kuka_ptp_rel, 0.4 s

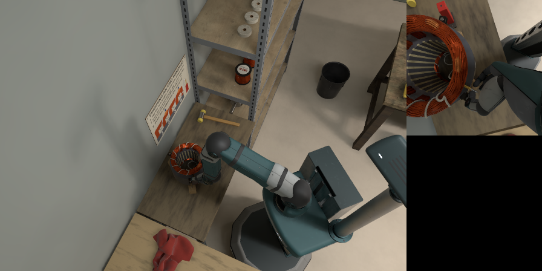R joints 48 64 116 -22 146, 381 -351 906, 75 -34 -56, -60 0 -80, 6, tips 18 32 106, 18 62 108, 6 44 74. Torso joints 867. Base. Camera 443 246 2517, -11 -46 -88, -94 35 -6

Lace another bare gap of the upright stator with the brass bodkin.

PTP_REL {A1 -0.03, A2 0.00, A3 -0.05, A4 0.06, A5 0.02}
GRIP(0.0)
SET_thumb({thumb_x 0.0, thumb_y 5.0, thumb_z 0.0})
SET_index({index_x 1.2, index_y -6.0, index_z 0.1})
